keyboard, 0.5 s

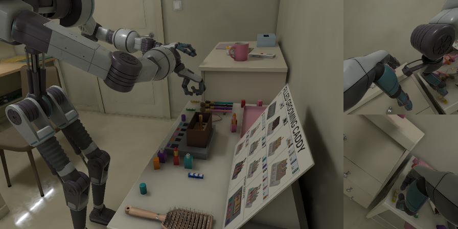R 91 486 1222, 0 100 0, 98 0 -20, 3, tips 24 41 134, 27 75 135, 8 55 93. L 49 322 1344, 62 74 -26, -68 67 30, 119, tips 22 14 152, 30 -130 154, 6 -130 154. Base. Camera 528, -3 44 90, 100 7 0

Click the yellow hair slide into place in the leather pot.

R> f5 w2 e1
